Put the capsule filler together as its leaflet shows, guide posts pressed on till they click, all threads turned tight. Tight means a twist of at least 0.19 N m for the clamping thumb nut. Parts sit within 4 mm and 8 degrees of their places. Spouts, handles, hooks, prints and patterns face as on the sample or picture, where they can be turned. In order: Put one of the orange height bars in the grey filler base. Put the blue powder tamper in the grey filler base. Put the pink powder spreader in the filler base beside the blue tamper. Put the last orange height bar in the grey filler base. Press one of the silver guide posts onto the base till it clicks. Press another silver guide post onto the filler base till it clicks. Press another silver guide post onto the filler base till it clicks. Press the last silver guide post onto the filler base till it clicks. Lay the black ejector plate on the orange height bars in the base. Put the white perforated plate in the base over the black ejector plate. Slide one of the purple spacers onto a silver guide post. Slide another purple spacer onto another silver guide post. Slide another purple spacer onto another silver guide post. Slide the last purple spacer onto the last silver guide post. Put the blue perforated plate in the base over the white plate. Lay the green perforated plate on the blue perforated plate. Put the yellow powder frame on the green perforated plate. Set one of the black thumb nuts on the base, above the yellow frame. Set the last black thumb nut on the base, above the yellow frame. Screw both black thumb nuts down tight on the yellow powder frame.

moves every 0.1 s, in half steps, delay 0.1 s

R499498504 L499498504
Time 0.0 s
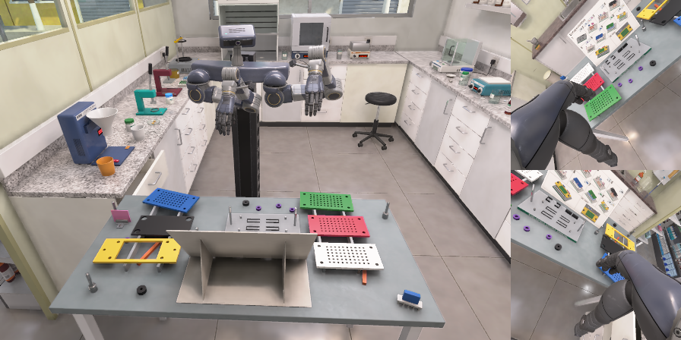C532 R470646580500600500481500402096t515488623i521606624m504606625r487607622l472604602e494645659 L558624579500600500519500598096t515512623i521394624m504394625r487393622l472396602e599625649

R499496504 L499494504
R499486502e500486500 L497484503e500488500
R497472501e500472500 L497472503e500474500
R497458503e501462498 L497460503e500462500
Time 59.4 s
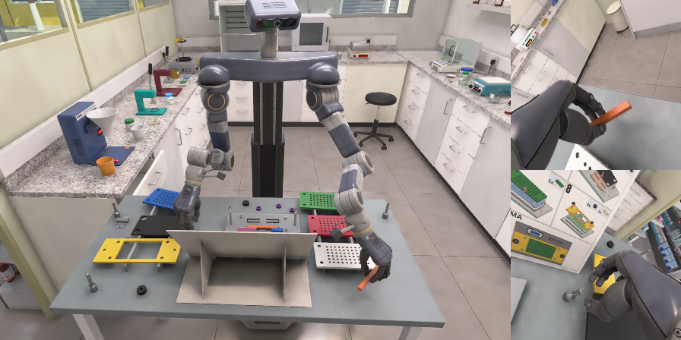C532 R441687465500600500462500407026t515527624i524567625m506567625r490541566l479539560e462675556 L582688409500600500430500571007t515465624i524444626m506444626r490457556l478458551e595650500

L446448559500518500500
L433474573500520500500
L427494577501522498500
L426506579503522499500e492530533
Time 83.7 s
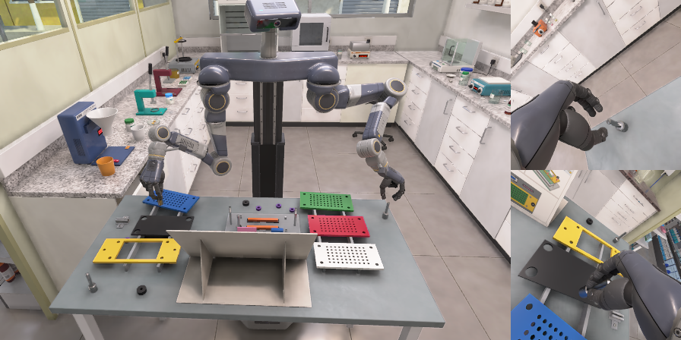C532 R411678496500600500485500401000t515542624i524554625m506557626r490543556l478541551e461676553 L631688500500600500400500504026t515474624i523433625m506433625r490460566l479461560e638603563

R602492482501488498500
R602492482498488499500
R602492482498488499500e556488533
R602492482500488500500
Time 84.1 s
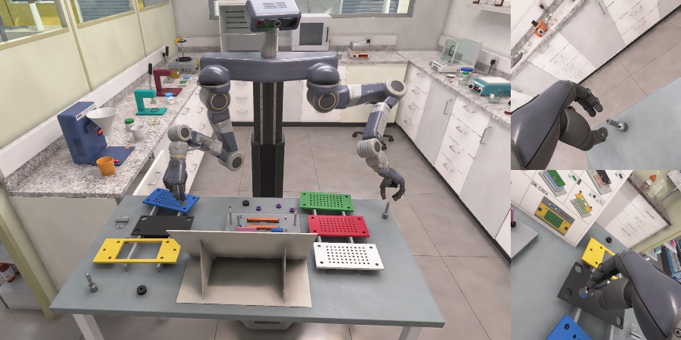C532 R434677492500600500494500400000t515542624i524554625m506557626r490543556l478541551e474674560 L631688500500600500400500504026t515474624i523433625m506433625r490460566l479461560e638603563

R601490482500488500500
R601492482499488497500
R600492483499488497500i498496499m499490495
R602490482500488500500
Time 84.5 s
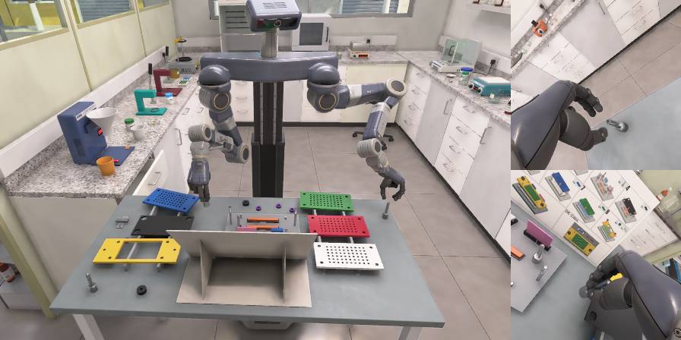C532 R457675488500600500503500400000t515542624i524554625m506557626r490543556l478541551e477671568 L631688500500600500400500504026t515474624i523433625m506433625r490460566l479461560e638603563

R602490482500488500500e470504506
R601492482499488497500e460510487
R601492480499488497500e436518459
R603490480501486498500
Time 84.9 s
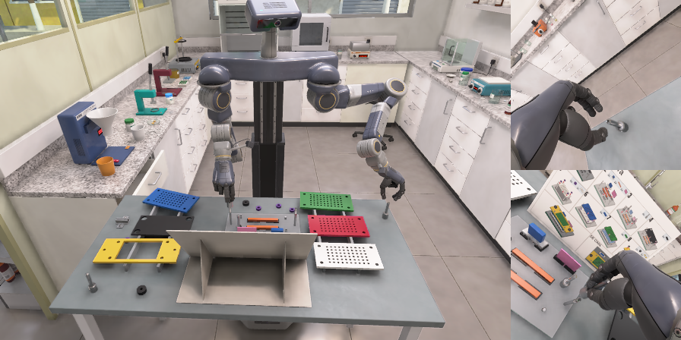C532 R480673483500600500512500401000t515542624i523555625m505556626r490543556l478541551e466674565 L631688500500600500400500504026t515474624i523433625m506433625r490460566l479461560e638603563

R600492483500488500500
R598494483500488500500e401490351
R601492482501488498500
R605492481501488498500t499513495i499495498
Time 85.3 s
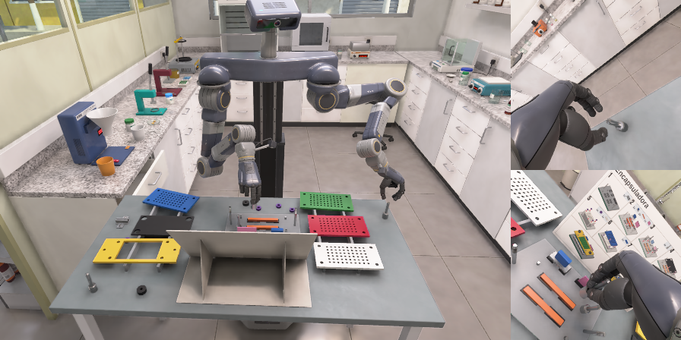C532 R502672479499600500522500402000t515542624i523555625m505556626r490543556l478541551e447672534 L630688500500600500400500504026t515474624i523433625m506433625r490460566l479461560e638603563

R604498483499488497500
R595522486499490497500
R577548488501490498500
R548572492
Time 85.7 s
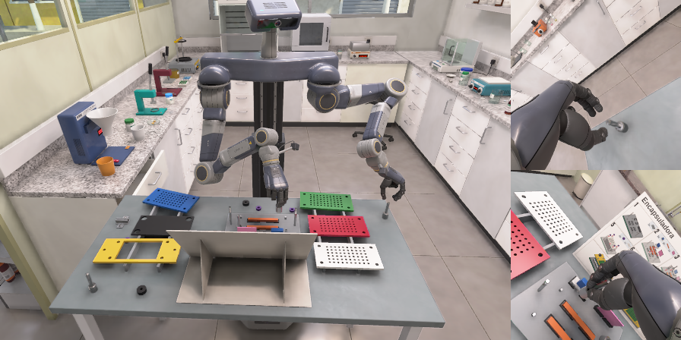C532 R523677475499600500530500405000t515542624i523554625m505556626r490543556l478541551e452668518 L631688500500600500400500504026t515474624i523433625m506433625r490460566l479461560e637603563

R521584495
R504574500
R497554501499498497500
R497528503
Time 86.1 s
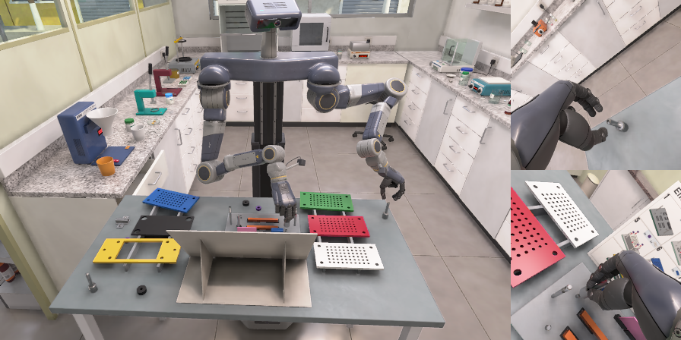C532 R527692474500600500531500405000t515542624i523554625m505556626r490543556l478541551e451671528 L630688500500600500400500504026t515474624i523433625m506433625r490460566l479461560e638603563

Rt498513495i499496498
R497500501
hold
hold
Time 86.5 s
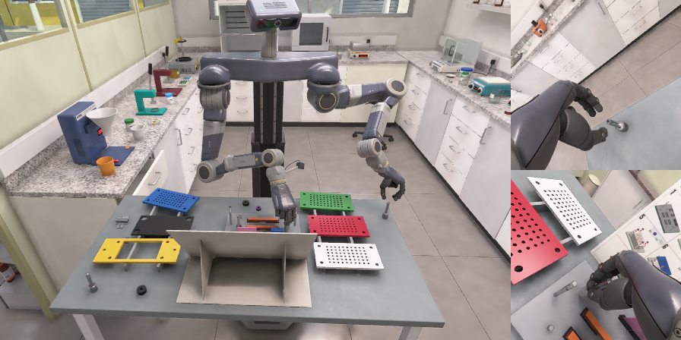C532 R527693474500600499531499405000t514542624i523555625m505557626r490543556l478541551e451672529 L631688500500600500400500504026t515474624i523433625m506433625r490460566l479461560e638603563

hold
R497498503
R495498502
hold
hold
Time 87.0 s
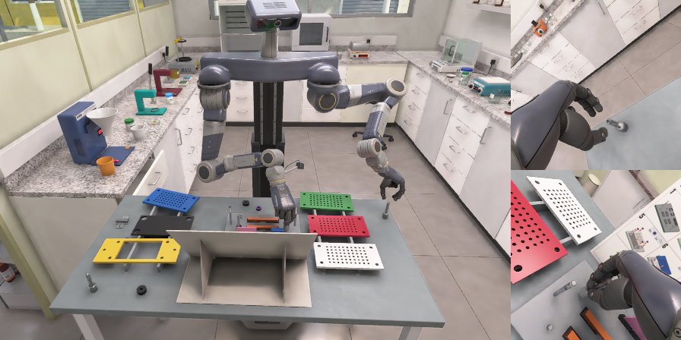C532 R526693474500600499531499405000t514542624i523555625m505557626r490543556l478541551e451672530 L631688500500600500400500504026t515474624i523433625m506433625r490460566l479461560e638603563

hold
R499500504
R498504506496502499500
R497508508494502500500
R497508508494500500500
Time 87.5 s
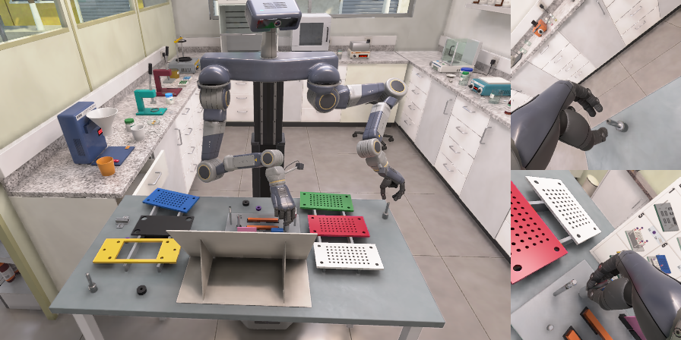C532 R526695475500600497530497405000t514542624i523555625m505557626r490543556l478541551e451673533 L631688500500600500400500504026t515474624i523433625m506433625r490460566l479461560e638603563

R499506504
R497504501498500499500
R497504501
R497508501
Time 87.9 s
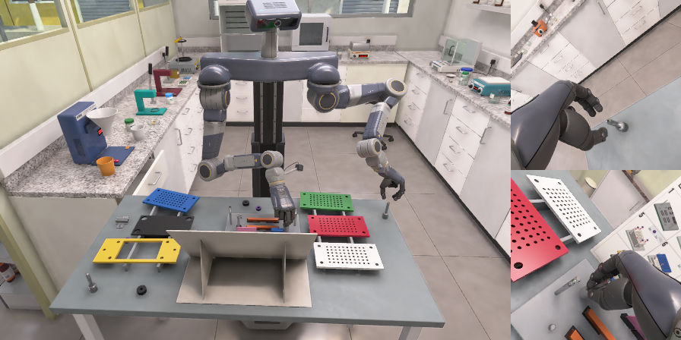C532 R526696475500600495531495405000t514542624i523555625m505557626r490543556l478541551e451673535 L631688500500600500400500504026t515474624i523433625m506433625r490460566l479461560e638603563

R497510503
R499508504
R499508502
R499508502t497513495i500497499m500489494
